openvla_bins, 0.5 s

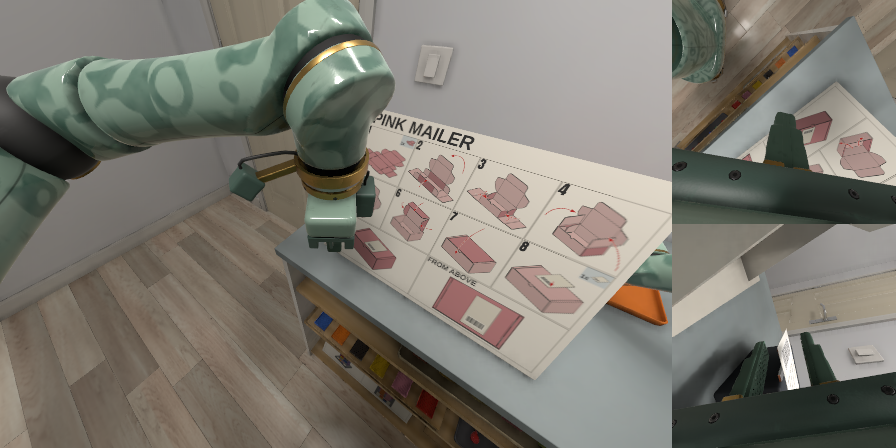R 329 -19 485, -73 -40 55, -8 -76 -65, 37. L -2 27 329, 1 61 79, 3 -79 61, 0. Base. Head 3 44. Camera 407, 0 -71 -70

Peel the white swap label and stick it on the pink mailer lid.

120 123 134 128 128 128 81 128 128 128 128 128 128 0 128 128 128 128 128
